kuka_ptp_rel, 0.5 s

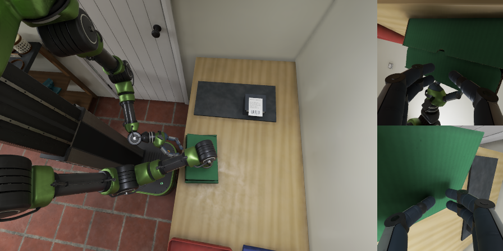R joints -26 16 83 -7 -101 -73, 506 54 931, -7 54 -84, -11 83 54, 17, tips 0 -17 145, 12 17 146, -12 17 147. L joints -71 -26 97 -71 -84 14, 361 28 918, 88 -38 -29, 34 92 -17, 23, tips 0 24 147, 12 -17 146, -12 -17 146. Torso joints 752. Base. Camera 532 -165 1881, -13 33 -93, 99 15 -9

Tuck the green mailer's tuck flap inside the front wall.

R: PTP_REL {A1 0.19, A2 -1.25, A3 -1.72, A4 0.06, A5 2.97, A6 0.17}
R: GRIP(22.1)
R: SET_thumb({thumb_x 0.0, thumb_y -2.2, thumb_z 0.6})
L: PTP_REL {A1 -0.47, A2 -0.18, A3 0.30, A4 0.15, A5 -0.46, A6 0.03}
L: GRIP(18.6)
L: SET_thumb({thumb_x 0.0, thumb_y -3.8, thumb_z -1.4})
